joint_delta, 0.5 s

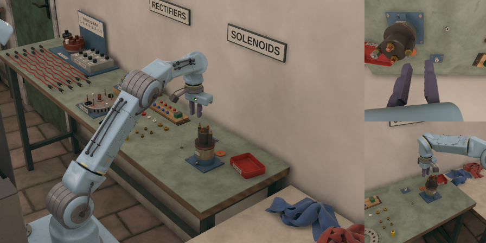R joints -4 41 21 64 -42 93 -18, 653 152 196, 0 0 -100, -23 97 0, 22. Torso joints 489. Camera -399 -1164 1080, 53 70 -48, 79 -61 -1

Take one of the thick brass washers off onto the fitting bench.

R518504478547539429617500
